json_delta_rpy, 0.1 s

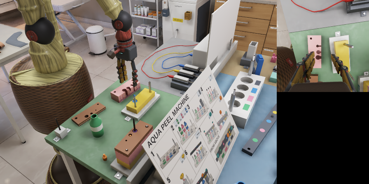R 441 -20 977, 0 0 -100, 90 -44 1, 59. Base. Camera 743 -864 1569, -24 77 -60, 97 24 -7

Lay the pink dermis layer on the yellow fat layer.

{"arm": {"position": {"x": -5.9, "y": 5.1, "z": -3.0}, "rotation": {"roll": 0.0, "pitch": 0.1, "yaw": -0.6}, "grip": 0.58}}
